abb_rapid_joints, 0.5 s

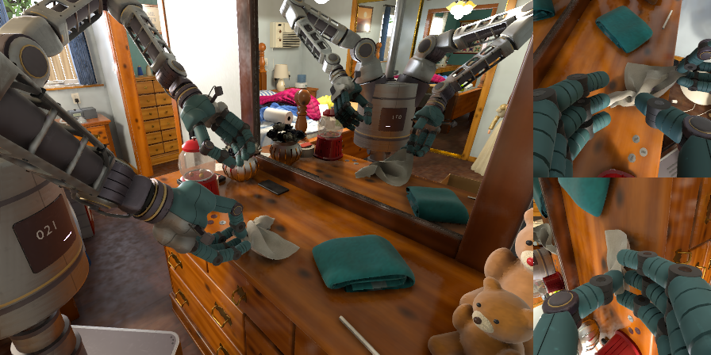R joints 26 59 28 133 1 -39 113, 621 56 112, 54 50 -68, -50 -46 -74, 0, tips 0 -11 232, 37 5 233, 0 16 237, -37 2 232. L joints 89 40 64 139 26 -10 -16, 589 295 241, 65 -37 -67, -49 -87 0, 38, tips 0 35 232, 37 -32 234, 0 -32 234, -37 -32 234. Torso joints 226. Camera 748 -548 562, -7 90 -42, 100 7 -1
T_ROB_R: MoveAbsJ [25.6,59.5,27.8,133.3,1.4,-39.0,113.0], vmax, fine, tool0;
T_ROB_R: g_MoveTo 0.0;
T_ROB_R: Set_thumb [0.0,-11.4,231.8];
T_ROB_R: Set_index [36.8,4.9,232.6];
T_ROB_R: Set_middle [0.0,15.8,236.8];
T_ROB_R: Set_ring [-36.8,2.1,232.3];
T_ROB_L: MoveAbsJ [89.0,40.3,63.8,139.2,26.4,-10.3,-15.6], vmax, fine, tool0;
T_ROB_L: g_MoveTo 38.5;
T_ROB_L: Set_thumb [0.0,35.0,231.9];
T_ROB_L: Set_index [36.8,-31.8,234.5];
T_ROB_L: Set_middle [0.0,-31.8,234.5];
T_ROB_L: Set_ring [-36.8,-31.8,234.5];
Set_torso [226.5];

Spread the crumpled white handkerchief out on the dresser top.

T_ROB_R: MoveAbsJ [6.8,45.0,24.7,128.3,40.8,-25.5,101.9], vmax, fine, tool0;
T_ROB_R: Set_thumb [0.0,-1.0,227.1];
T_ROB_R: Set_index [36.9,5.3,232.8];
T_ROB_R: Set_middle [0.0,4.0,232.5];
T_ROB_R: Set_ring [-36.9,1.6,232.1];
T_ROB_L: MoveAbsJ [89.0,40.0,63.9,139.3,26.6,-10.2,-15.5], vmax, fine, tool0;
T_ROB_L: g_MoveTo 38.8;
T_ROB_L: Set_thumb [0.0,35.5,231.5];
T_ROB_L: Set_index [36.9,-32.2,234.6];
T_ROB_L: Set_middle [0.0,-32.2,234.6];
T_ROB_L: Set_ring [-36.9,-32.2,234.6];
Set_torso [225.6];
